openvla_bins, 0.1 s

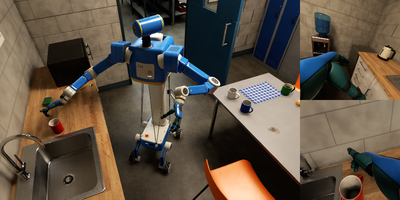R -711 129 1433, -6 98 -20, -99 -3 15, 0, tips 65 96 80, 22 67 97, 5 69 102. L 104 142 1202, -68 72 14, -45 -56 69, 96, tips 15 12 123, 21 -106 124, 4 -106 125. Base. Camera 2034, -7 -75 -65

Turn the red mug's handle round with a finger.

120 133 131 127 130 130 0 128 128 128 128 128 128 128 128 128 128 128 128 128 128 128 255 128 128 128 128 128 128 128 128 128 128 128 128
